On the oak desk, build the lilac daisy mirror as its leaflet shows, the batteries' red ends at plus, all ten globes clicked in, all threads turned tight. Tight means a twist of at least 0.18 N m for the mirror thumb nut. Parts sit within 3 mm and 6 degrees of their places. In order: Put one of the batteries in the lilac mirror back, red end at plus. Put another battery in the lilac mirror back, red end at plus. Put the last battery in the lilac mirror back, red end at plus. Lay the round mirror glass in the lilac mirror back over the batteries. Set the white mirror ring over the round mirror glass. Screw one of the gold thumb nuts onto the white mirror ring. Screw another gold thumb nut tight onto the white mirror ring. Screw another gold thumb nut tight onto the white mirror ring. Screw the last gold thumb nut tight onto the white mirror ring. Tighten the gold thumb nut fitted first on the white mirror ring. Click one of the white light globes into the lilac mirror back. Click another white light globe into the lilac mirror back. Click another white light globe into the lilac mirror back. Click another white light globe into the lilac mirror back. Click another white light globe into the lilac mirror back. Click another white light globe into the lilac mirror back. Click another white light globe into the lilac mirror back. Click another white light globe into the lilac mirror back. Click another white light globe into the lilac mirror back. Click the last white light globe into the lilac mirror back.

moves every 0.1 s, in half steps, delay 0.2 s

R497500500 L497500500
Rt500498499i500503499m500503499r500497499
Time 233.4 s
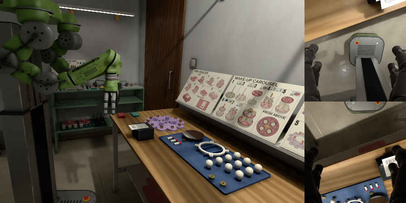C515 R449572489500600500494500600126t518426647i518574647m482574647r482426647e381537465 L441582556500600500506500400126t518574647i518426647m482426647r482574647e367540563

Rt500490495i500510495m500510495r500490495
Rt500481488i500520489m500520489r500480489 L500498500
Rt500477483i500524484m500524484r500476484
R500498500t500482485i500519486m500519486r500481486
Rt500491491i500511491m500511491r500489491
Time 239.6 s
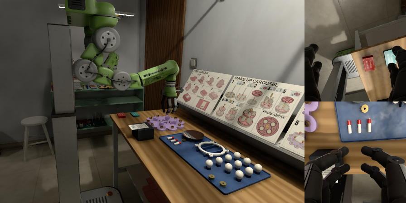C515 R529583523499600500541500409021t518482647i518518647m482518647r482482647e459534487 L417575674500600500600500508126t518574647i518426647m482426647r482574647e409535600

hold
hold
hold
hold
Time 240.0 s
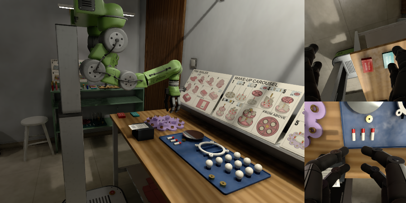C515 R533583528500600500543500410021t518482647i518518647m482518647r482482647e466534491 L417575676500600500599500511126t518574647i518426647m482426647r482574647e412535602

hold
hold
hold
hold
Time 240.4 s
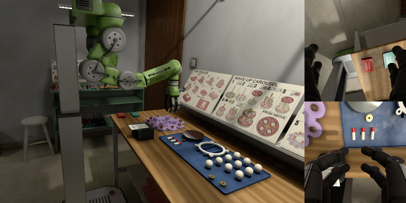C515 R532583528500600500543500410021t518482647i518518647m482518647r482482647e466534491 L416575676500600500599500510126t518574647i518426647m482426647r482574647e412535602

hold
R498500497 L498500497
R499510498e501510502 L500508497e501510502
R500526497e501526502 L502524499e501526502
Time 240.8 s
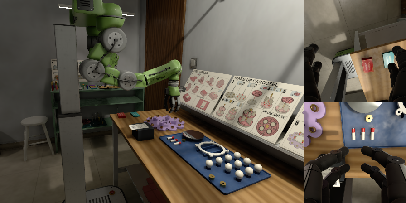C515 R532583528500600500543500410021t518482647i518518647m482518647r482482647e466534491 L416575676500600500599500510126t518574647i518426647m482426647r482574647e412535602

R500542497e500542500 L500540497e500542500
R500552497e500550500 L499552498e499550498
R499556498e500552500 L498556497e499554498
R498552497e500550500 L498552497e500552500
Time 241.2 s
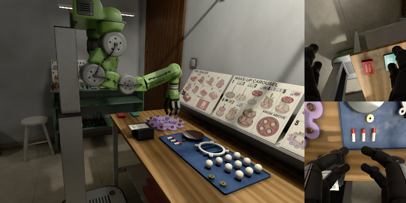C515 R532589528500600500543500410021t518482647i518518647m482518647r482482647e466539491 L417582676500600500599500510126t518574647i518426647m482426647r482574647e412540602

R498546497e500548500 L498546497e500548500
R499542498e500546500 L499542498e501544502
R499536498e501540502 L499534498e501538502
R499522498e501528502 L499518498e501526502
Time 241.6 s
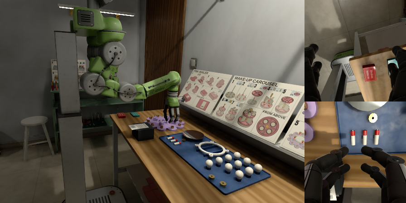C515 R532600527500600500543500410021t518482647i518518647m482518647r482482647e466550491 L417593676500600500599500510126t518574647i518426647m482426647r482574647e412551602

hold
hold
hold
hold
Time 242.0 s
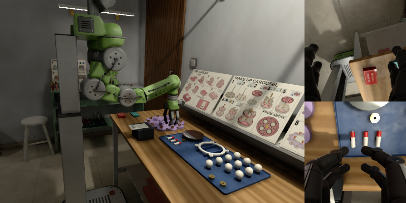C515 R532604528500600500543500410021t518482647i518518647m482518647r482482647e466556491 L417596676500600500599500510126t518574647i518426647m482426647r482574647e412556602

L500500497
R502512503
R506528508e509530506 Le500498500
R507550510
R507566510
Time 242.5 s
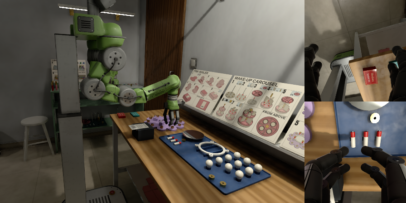C515 R533605528500600500543500410021t518482647i518518647m482518647r482482647e466556491 L417596676500600500599500510126t518574647i518426647m482426647r482574647e412556602

R505570506
R501566502
R499552498
R498538497
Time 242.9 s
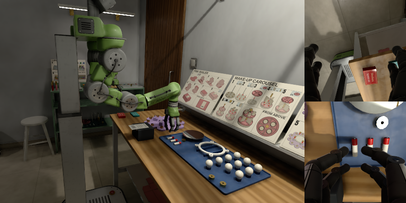C515 R534617530499600500543500410021t518482647i518518647m482518647r482482647e468564492 L417596676500600500599500510126t518574647i518426647m482426647r482574647e412556602

R498522497
R499510498
hold
hold
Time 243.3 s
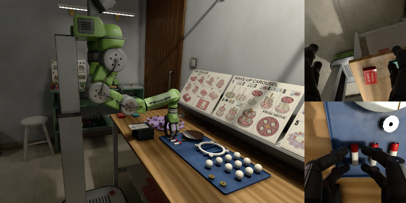C515 R534625530499600500543500410021t518482647i518518647m482518647r482482647e468567492 L417596676500600500599500510126t518574647i518426647m482426647r482574647e412556602

hold
R500506497
R502514499
R502520499
R499518498t500503500i500497500m500497500r500503500
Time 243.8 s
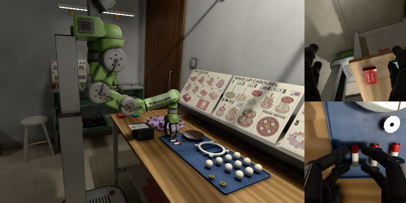C515 R534626530500600500543500410021t518482647i518518647m482518647r482482647e468568492 L417596676500600500599500510126t518574647i518426647m482426647r482574647e412556602

R499512498t500506500i500495500m500495500r500505500
Ri500495500
Rt500506500i500495500m500495500r500505500
Rt500506500i500495500m500495500r500505500
